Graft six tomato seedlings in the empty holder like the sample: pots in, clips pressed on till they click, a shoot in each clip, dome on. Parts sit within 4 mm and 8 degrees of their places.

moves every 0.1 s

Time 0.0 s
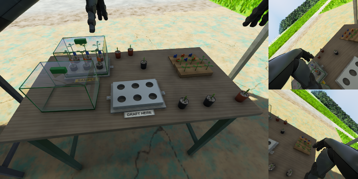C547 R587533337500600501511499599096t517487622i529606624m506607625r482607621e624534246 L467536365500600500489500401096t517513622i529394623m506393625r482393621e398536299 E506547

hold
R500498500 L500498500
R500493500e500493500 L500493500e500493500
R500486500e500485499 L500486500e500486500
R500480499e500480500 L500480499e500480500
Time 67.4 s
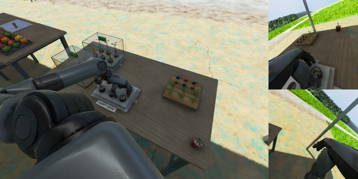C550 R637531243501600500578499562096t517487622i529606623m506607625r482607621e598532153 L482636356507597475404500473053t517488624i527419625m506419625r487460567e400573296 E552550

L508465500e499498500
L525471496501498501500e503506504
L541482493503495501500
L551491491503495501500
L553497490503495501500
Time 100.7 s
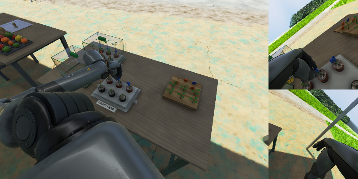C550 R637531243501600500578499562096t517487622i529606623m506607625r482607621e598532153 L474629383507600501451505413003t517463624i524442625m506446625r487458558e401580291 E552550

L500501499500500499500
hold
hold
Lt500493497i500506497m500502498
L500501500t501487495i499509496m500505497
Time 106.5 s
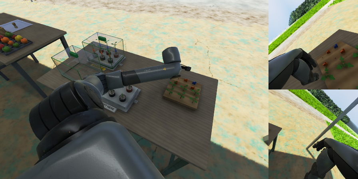C550 R637531243501600500578499562096t517487622i529606623m506607625r482607621e598532153 L561629388502600500452501412018t517471624i525436625m506436625r487460567e462594336 E552550

L555504503500500500500
L555505502
L555506502500500500500
L551510503500499501500
L546514503
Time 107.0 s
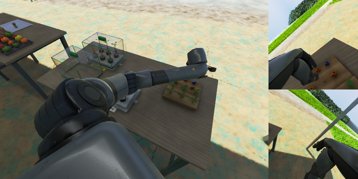C550 R637531243501600500578499562096t517487622i529606623m506607625r482607621e598532153 L590632389500600499453499412018t517471624i525436625m506436625r487460567e493591335 E552550

L535517502
L520518501
L507515501
hold
hold
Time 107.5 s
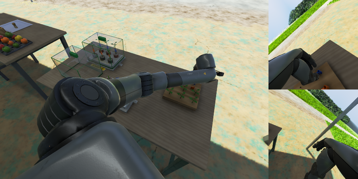C550 R637531243501600500578499562096t517487622i529606623m506607625r482607621e598532153 L600639390500600500453500412018t517471624i525436625m506436625r487460567e506588330 E552550

L499501500
hold
hold
L501505502500501500500
L501510504
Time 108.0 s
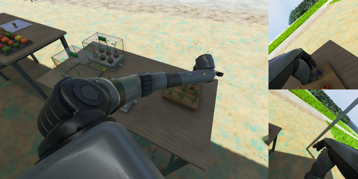C550 R637531243501600500578499562096t517487622i529606623m506607625r482607621e598532153 L600640390500600500453500412018t517471624i525436625m506436625r487460567e506588330 E552550

L502513503
L502514501
L501513500
L500510501
L500505500
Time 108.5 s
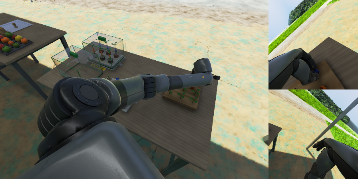C550 R637531243501600500578499562096t517487622i529606623m506607625r482607621e598532153 L601647391500600500452500412018t517471624i525436625m506436625r487460567e509588328 E552550

hold
L499501500
hold
hold
hold
Lt500494500i500505500m500505500
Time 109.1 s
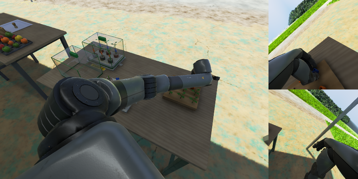C550 R637531243501600500578499562096t517487622i529606623m506607625r482607621e598532153 L601647391500600500452500412018t517471624i525436625m506436625r487460567e509589328 E552550

hold
Lt500494500i499505500m500506500
Lt500494500i499506500m500506500
Lt500498500i499506500m500506500
Lt500500499i499506500m500506500
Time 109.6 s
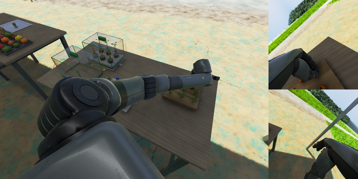C550 R637531243501600500578499562096t517487622i529606623m506607625r482607621e598532153 L601647391500600500452500412004t517465624i524443625m506445625r487460567e509589328 E552550

Lt500496499i500502499m500501499
L500500500t501490497i500503498m500501498r500500498
L500496500t501489497r500500497
L500490500i500504499m500502499
L495482500500501500500t501492498r500500497e489498510
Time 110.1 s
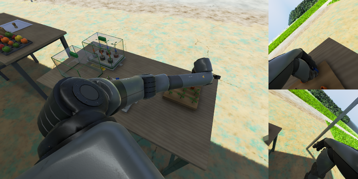C550 R637531243501600500578499562096t517487622i529606623m506607625r482607621e598532153 L601646391500600500452500412002t517463623i524442625m506445624r487459564e508588328 E552550

L488476500t501493498i499506498r500500497e478500514
L475477501500501500500
L460481500500502500500r500500497
L450486500500503500500
L446490501500503499500
